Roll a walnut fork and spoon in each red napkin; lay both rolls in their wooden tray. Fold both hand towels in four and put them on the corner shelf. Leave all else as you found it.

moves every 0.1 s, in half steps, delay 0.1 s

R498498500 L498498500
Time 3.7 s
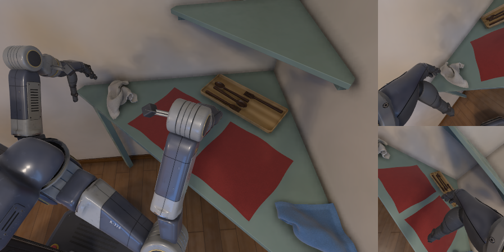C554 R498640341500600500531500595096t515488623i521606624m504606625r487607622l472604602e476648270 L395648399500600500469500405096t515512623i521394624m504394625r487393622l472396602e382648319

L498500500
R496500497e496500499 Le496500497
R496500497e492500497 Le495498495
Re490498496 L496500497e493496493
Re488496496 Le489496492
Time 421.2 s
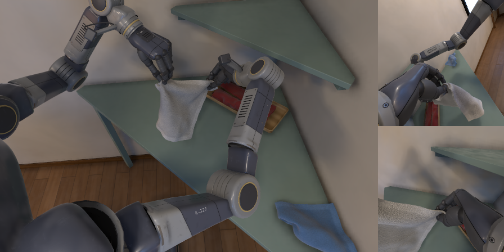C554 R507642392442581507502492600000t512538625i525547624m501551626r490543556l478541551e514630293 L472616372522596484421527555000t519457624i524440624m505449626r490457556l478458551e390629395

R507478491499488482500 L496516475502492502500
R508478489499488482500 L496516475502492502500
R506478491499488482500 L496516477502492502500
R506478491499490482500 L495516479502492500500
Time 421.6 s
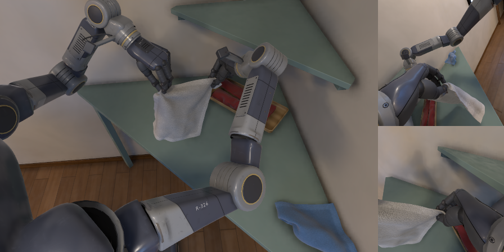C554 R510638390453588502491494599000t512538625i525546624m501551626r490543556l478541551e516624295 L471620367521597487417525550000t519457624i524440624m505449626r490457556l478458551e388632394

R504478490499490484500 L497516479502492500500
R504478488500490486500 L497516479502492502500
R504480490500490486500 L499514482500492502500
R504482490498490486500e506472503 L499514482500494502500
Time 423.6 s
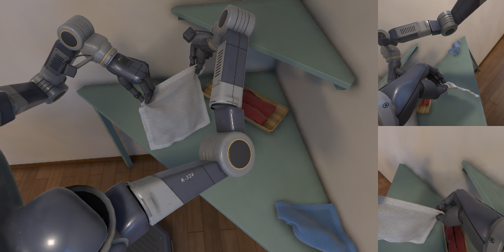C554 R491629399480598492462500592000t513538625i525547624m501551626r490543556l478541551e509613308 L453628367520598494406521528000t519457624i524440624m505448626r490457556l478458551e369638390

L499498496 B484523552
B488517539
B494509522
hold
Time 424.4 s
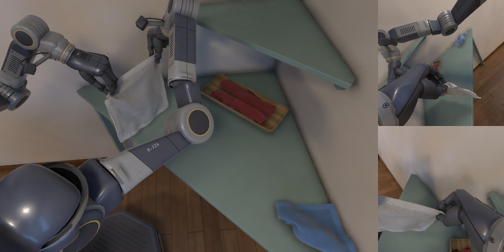C554 R462629411482598489449500586000t513538625i525547624m501550626r490543556l478541551e490613327 L429628374521598497403521514000t519457624i524440624m505448626r490457556l478458551e338638383

hold
hold
hold
hold
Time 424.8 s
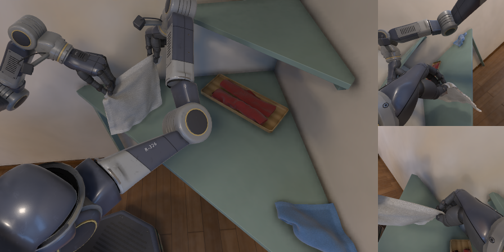C554 R460628411482598489448500586000t513538625i525547624m501550626r490543556l478541551e490613327 L427628374521598497403521514000t519457624i524440624m505448626r490457556l478458551e338638383

hold
hold
hold
hold
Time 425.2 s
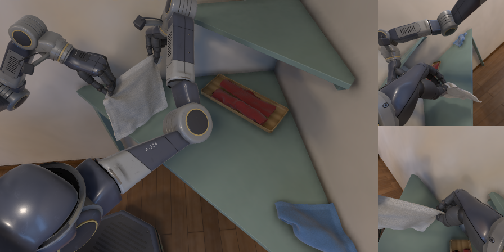C554 R461628411482598489448500586000t513538625i525547624m501550626r490543556l478541551e490613327 L428628374521598497403521514000t519457624i524440624m505448626r490457556l478458551e338638383

hold
hold
hold
hold
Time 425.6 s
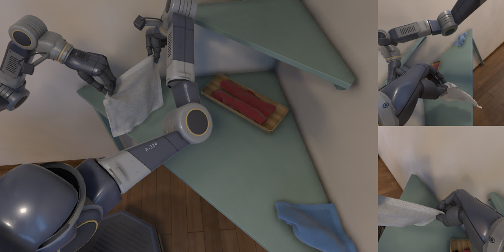C554 R461628411482598489448500586000t513538625i525547624m501550626r490543556l478541551e490613327 L428628374521598497403521514000t519457624i524440624m505448626r490457556l478458551e338638383

hold
hold
hold
hold
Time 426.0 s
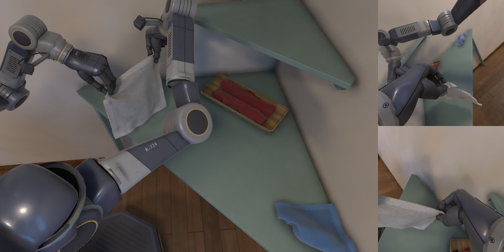C554 R461628411482598489448500586000t513538625i525547624m501550626r490543556l478541551e490613327 L428628374521598497403521514000t519457624i524440624m505448626r490457556l478458551e338638383

hold
hold
hold
hold
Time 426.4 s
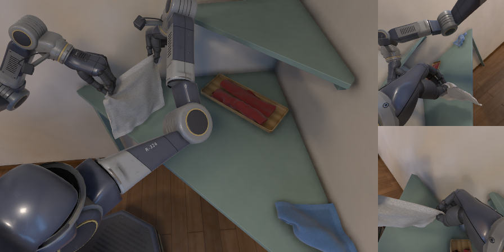C554 R461628411482598489448500586000t513538625i525547624m501550626r490543556l478541551e490613327 L428628374521598497403521514000t519457624i524440624m505448626r490457556l478458551e338638383

hold
hold
hold
hold
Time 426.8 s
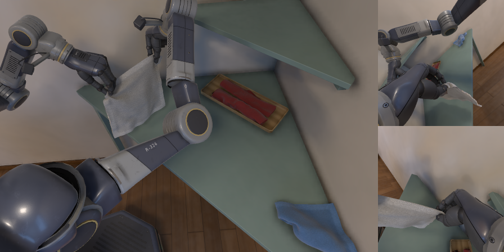C554 R461628411482598489448500586000t513538625i525547624m501550626r490543556l478541551e490613327 L428628374521598497403521514000t519457624i524440624m505448626r490457556l478458551e338638383

hold
hold
hold
hold
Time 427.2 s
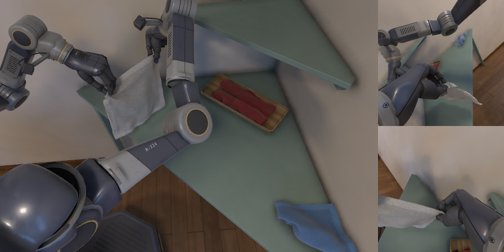C554 R461628411482598489448500586000t513538625i525547624m501550626r490543556l478541551e490613327 L428628374521598497403521514000t519457624i524440624m505448626r490457556l478458551e338638383

hold
hold
hold
hold
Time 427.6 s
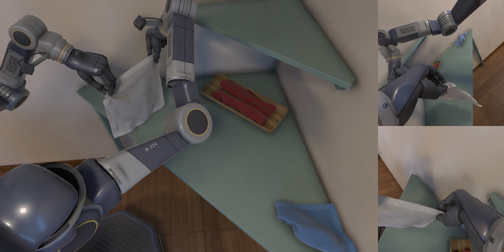C554 R461628411482598489448500586000t513538625i525547624m501550626r490543556l478541551e490613327 L428628374521598497403521514000t519457624i524440624m505448626r490457556l478458551e338638383

hold
hold
hold
hold
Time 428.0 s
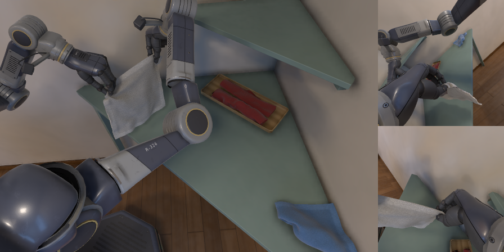C554 R461628411482598489448500586000t513538625i525547624m501550626r490543556l478541551e490613327 L428628374521598497403521514000t519457624i524440624m505448626r490457556l478458551e338638383

hold
hold
hold
hold
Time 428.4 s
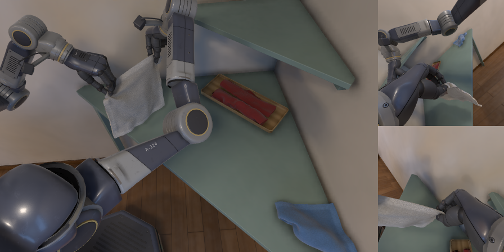C554 R461628411482598489448500586000t513538625i525547624m501550626r490543556l478541551e490613327 L428628374521598497403521514000t519457624i524440624m505448626r490457556l478458551e338638383

hold
hold
R494504499502500498500 L496510499
R492510499503498496500 L494522501500498502500
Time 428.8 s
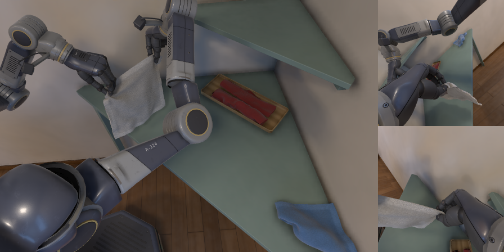C554 R460628411482598489448500586000t513538625i525547624m501550626r490543556l478541551e490613327 L428628374521598497403521514000t519457624i524440624m505448626r490457556l478458551e338638383

R492512501503498496500 L492526501501498504500
R490510502503498496500 L491526503501498504500
R490510500503498496500 L493526503
R492510501503498496500 L494526501499500504500
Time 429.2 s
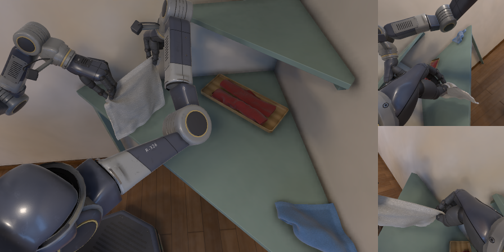C554 R459631412485598491447500585000t513538625i525547624m501550626r490543556l478541551e489614327 L426634375519598498403519513000t519457624i524440624m505448626r490457556l478458551e336641381

R492512501503498496500 L494526501501498504500
R492512501503498496500 L493526503
R492510501503498496500 L492526501500498502500
R490510500503498496500 L492526501499498504500
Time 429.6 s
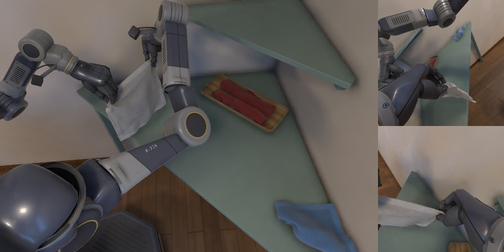C554 R457634413488599492446500584000t513539625i525547624m501550626r490543556l478541551e489616327 L425641376517599498402517512000t519457624i524440624m505448626r490457556l478458551e334645378

R490510500503498494500 L492526501501500504500
R494510501503498496500 L494524501501500504500
R496506499502498498500 L496514499
hold
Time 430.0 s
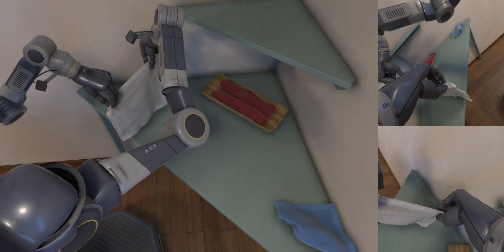C554 R455637413491599494445500583000t513539625i525547625m501550626r490543556l478541551e488618327 L423646377514599499402514511000t519457624i524440624m505448626r490457556l478458551e333648375

L498500498
hold
hold
hold
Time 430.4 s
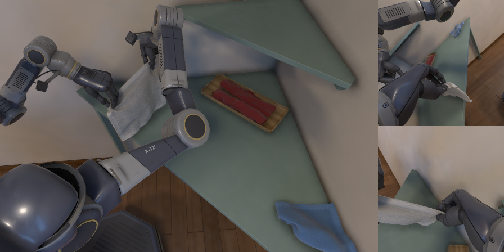C554 R455637413491599494444500583000t513539625i525547625m501550626r490543556l478541551e488618327 L423646377514599499402514511000t519457624i524440624m505448626r490457556l478458551e332648375

hold
hold
hold
hold
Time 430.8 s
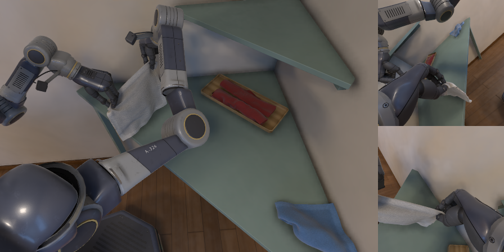C554 R455637413491599494444500583000t513539625i525547625m501550626r490543556l478541551e488618327 L423646377514599499402514511000t519457624i524440624m505448626r490457556l478458551e332648375

hold
hold
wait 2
R507500491 L508500489
R517502484 L515504482
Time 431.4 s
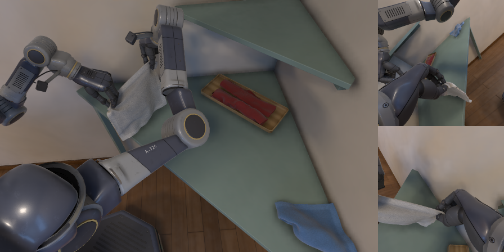C554 R455637413491599494444500583000t513539625i525547625m501550626r490543556l478541551e488618327 L423646377514599499402514511000t519457624i524440624m505448626r490457556l478458551e332648375

R522504479 L518506478
R522506479 L520508477
R522508479 L520510477e510500502
R522510479 L520512477
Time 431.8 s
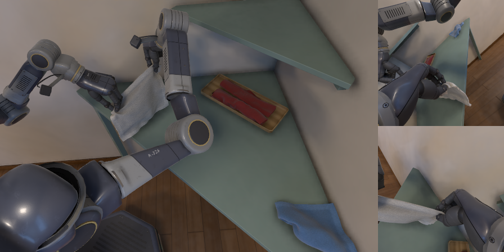C554 R459638410491599494444500583000t513539625i525547625m501550626r490543556l478541551e491620323 L427647374514599499402514511000t519457624i524440624m505448626r490457556l478458551e335649375

R524512477 L520516477
R524516477 L522518475
R526520478 L522522475
R526524476e514514476 L524526473
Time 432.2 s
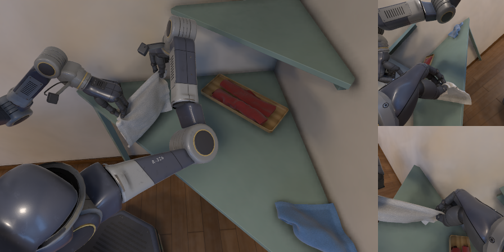C554 R464641405491599495444500583000t513539625i525547625m501550626r490543556l478541551e493623319 L432651369514599499402514511000t519457624i524440624m505448626r490457556l478458551e338649375

R526528476 L524530473
R526530476 L524534473
R526532476 L524534473
R526534476 L522534473
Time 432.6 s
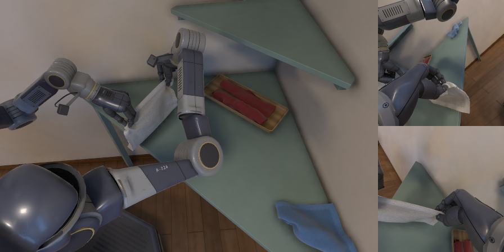C554 R469646401491599494444500583000t513539625i525547625m501550626r490543556l478541551e496628313 L437656365514599499402514511000t519457624i524440624m505448626r490457556l478458551e341652372

R526534476 L522534475
R524532477 L522534473
R523530479 L522532475
R523530479 L522530475
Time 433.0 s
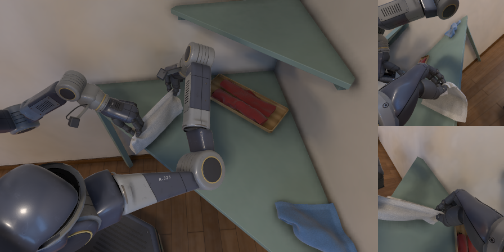C554 R475655396491599494444500583000t513539625i525547625m501550626r490543556l478541551e497633307 L443664359514599499402514511000t519457624i524440624m505448626r490457556l478458551e344656369

R522530479 L520530477
R522530479 L520530477e509506491
R522530479 L520530477e509506493
R523530479 L520530477e511508492
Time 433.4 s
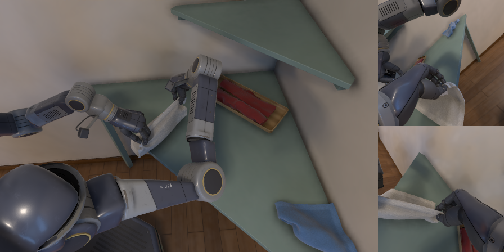C554 R480662391491599494444500583000t513539625i525547625m501550626r490543556l478541551e497638302 L448671354514599499402514511000t519457624i524440624m505448626r490457556l478458551e346657367

R521532481 L520530477e512508490
R519528483 L518528478
R510516487 L510518485
R503504494 L501506492
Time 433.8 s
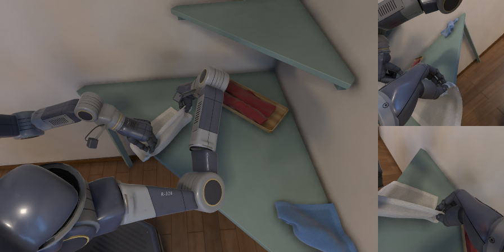C554 R485669387491599494444500583000t513539625i525547625m501550626r490543556l478541551e497641298 L453677350514599499402514511000t519457624i524440624m505448626r490457556l478458551e349659365

hold
hold
hold
R500498500
R495500505498500498500 L494502501
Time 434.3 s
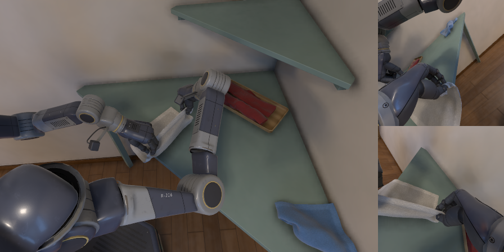C554 R486670386491599494444500583000t513539625i525547625m501550626r490543556l478541551e496642297 L453678350514599499402514511000t519457624i524440624m505448626r490457556l478458551e349659365

R483506518499498496500 L484504510
R471512528497496493500 L477506517
R469514530497494493500e495484534 L475506520498498500500
R469516530497494493500 L475508520
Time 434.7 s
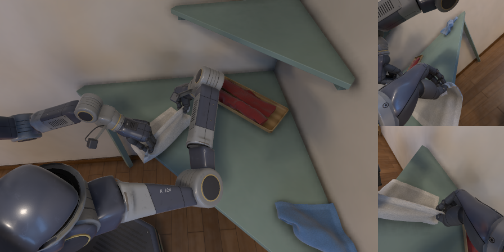C554 R483671390494600493443503582000t513539625i525547625m501550626r490543556l478541551e496641300 L451679352514599499402514511000t519457624i524440624m505448626r490457556l478458551e346660364

R471518528497496493500 L475508520
R469520528497496493500 L475510520
R467520529497496493500 L472512522
R466524533497496493500 L472512524
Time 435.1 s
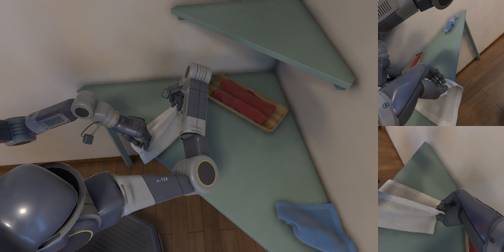C554 R476676397499599489440508580000t513539625i525547625m501550626r490543556l478541551e493639307 L445681358514599498402514510000t519457624i524440624m505448626r490457556l478458551e341662361

R466528533495496493500 L472514526
R469528528495498493500 L474516522e477502494
R474526522497498493500 L479514517
R482524513497498495500 L486514510
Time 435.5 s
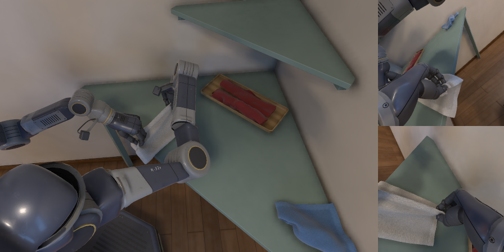C554 R469683404504599485439514578000t513539625i525547625m501550626r490543556l478541551e489637315 L440684363514599498402514510000t519457624i524440624m505448626r490457556l478458551e335663358

R491520507 L493514503
R496518501 L498514498
R498518500498500500500 L501514496
R498516500 L503516496
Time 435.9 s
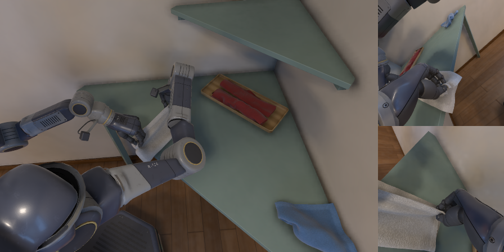C554 R467688405506599484439516577000t513539625i525547625m501550626r490543556l478541551e486637318 L439688364514599498402514510000t519457624i524440624m505448626r490457556l478458551e334664357

R498512500500500498500 L503516496
R498510498 L503512494
hold
hold
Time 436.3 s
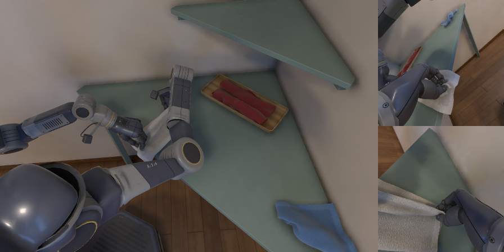C554 R467690405507598483439517577000t513539625i525547625m501550626r490543556l478541551e485638319 L439691364514599498402514510000t519457624i524440624m505448626r490457556l478458551e334665355

L498500498
hold
L496500499
L491500503
R502500498 L489500504
L489500506
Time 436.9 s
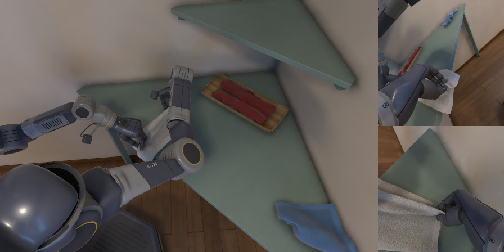C554 R467690405507598483439517577000t513539625i525547625m501550626r490543556l478541551e485638318 L439691364514599498402514510000t519457624i524440624m505448626r490457556l478458551e333665355

Rt504522491i496493497m504490494 L491500505t499484493i499506499m501510495l500500501
Rt503507497i498505501m504500498r500498503l501499503 L494500501t497498498i499498500m501498498r500502504l501502502
Rt502488500i500519502m503517500r500498507 Lt496517500i500489501m501484499r500504505l501503505
Rt500479500i500522501m501523500r500498508l500498505 Lt495525501i500486501m500478500r500502509l501502507
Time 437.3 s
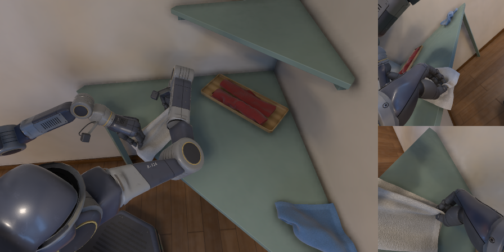C554 R468691405507598483439517577000t515539625i525549625m505552626r490543557l478541552e485638318 L437691365514599498402514510000t520457624i524439625m507448626r490457557l478459551e332665354

Rt499476500i499525500m501523499r500499506l500499503 Lt495528501i500487501m500477500l500501506
Rt500486500i499514499m501512499r500499503 Lt498515500i500493500m500488500r500500504
Rt500496500i499506499r500500502l501500502 Lt500504500i500498500m500496500r500500502l500500502
hold
